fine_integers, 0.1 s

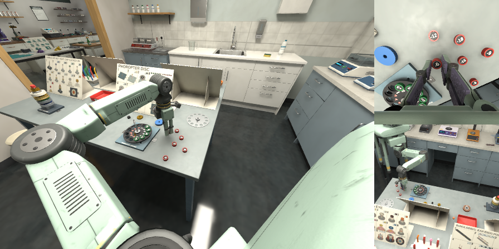R 681 -234 50, 0 0 -100, -100 -1 0, 22. Base. Head -34 40. Camera 226 -48 492, 63 -43 -64, -56 -83 0
68060,-23412,5020,22264,-22143,68,2216,0,0,0,-6001,7004

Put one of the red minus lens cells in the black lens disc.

69874,-22843,7258,25327,-18558,1,6,7,7,-1,-5996,7003
